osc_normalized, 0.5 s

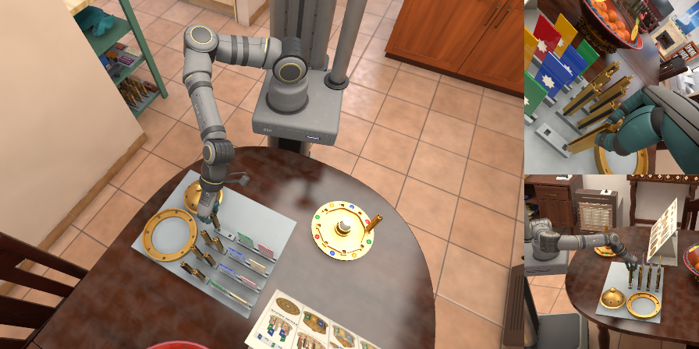R 520 -133 143, 0 0 -100, 96 -28 0, 3, tips 12 28 104, 13 49 105, 6 37 57. Base. Camera 776 93 918, -48 -13 -87, -22 97 -2

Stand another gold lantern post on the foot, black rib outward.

[-0.022, 0.219, 0.549, 0.000, -0.006, 0.143, 1.00, 0.000, 0.000, 0.000, 0.000, 0.000, 0.000, 0.000, 0.001, -0.009, 0.000, 0.000, 0.000]
